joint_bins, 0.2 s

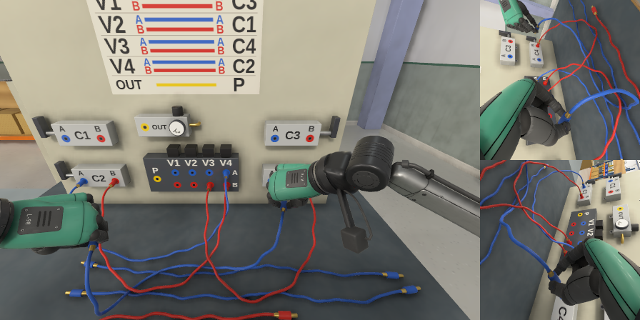R joints 66 53 -52 123 64 -65 -27, 503 -100 199, 56 -13 -82, 21 98 -1, 2, tips 17 35 124, 18 58 126, 7 45 63, -10 43 55, -22 42 51. L joints 77 106 -64 143 94 -42 -41, 392 263 208, 53 20 -82, -33 94 1, 2, tips 15 -34 124, 16 -58 126, 7 -45 63, -11 -43 55, -22 -42 50. Torso joints 269. Base. Head 0 22. Camera 138 0 502, 89 0 -46, 0 -100 0

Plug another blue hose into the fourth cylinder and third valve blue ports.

131 131 132 129 137 126 123 0 128 128 128 128 128 128 128 128 128 128 128 128 128 128 128 129 114 136 125 124 118 137 0 128 128 128 128 128 128 128 128 128 128 128 128 128 128 128 128 128 128 128 128 128
